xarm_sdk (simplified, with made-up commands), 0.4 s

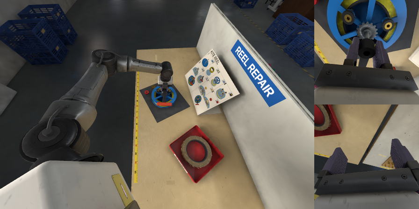R 400 -340 361, 0 0 -100, 0 -100 0, 94. L 538 403 130, 0 0 -100, 77 -64 0, 31. Head 52 60. Camera 200 53 740, 30 39 -87, 79 -61 0
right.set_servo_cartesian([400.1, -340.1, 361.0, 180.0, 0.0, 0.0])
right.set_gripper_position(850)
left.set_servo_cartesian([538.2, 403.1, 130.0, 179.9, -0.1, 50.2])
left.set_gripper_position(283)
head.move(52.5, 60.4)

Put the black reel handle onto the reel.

left.set_servo_cartesian([538.3, 402.3, 119.5, 179.9, 0.0, 50.2])
left.set_gripper_position(2)
head.move(52.3, 60.4)
